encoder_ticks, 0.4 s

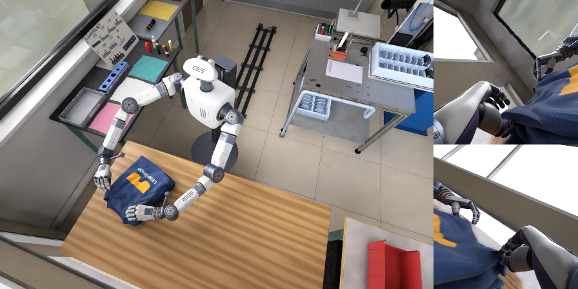R joints 88 22 -120 42 53 40 54, 815 -97 112, 52 61 -59, 39 45 81, 0, tips 15 39 125, 22 52 126, 4 50 125, -13 47 122, -27 49 110. L joints 60 16 -29 42 118 -44 -83, 811 110 110, 52 -62 -59, -38 45 -81, 26, tips 15 -27 124, 21 -67 125, 4 -68 125, -13 -67 121, -28 -69 110. Torso joints 575. Base. Camera 703 627 1333, -36 -31 -88, -64 77 -1
3049,2302,680,2527,2646,2500,2661,0,15,39,125,22,52,126,4,50,125,-13,47,122,-27,49,110,2726,2234,1716,2530,3396,1546,1108,26,15,-27,124,21,-67,125,4,-68,125,-13,-67,121,-28,-69,110,575,0,0,2048

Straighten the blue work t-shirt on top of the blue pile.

3049,2302,680,2527,2646,2501,2661,0,16,54,120,20,42,123,5,47,124,-13,47,122,-27,49,110,2721,2239,1716,2541,3395,1547,1114,15,15,-31,124,21,-61,125,4,-60,125,-13,-61,121,-28,-63,110,575,0,0,2048
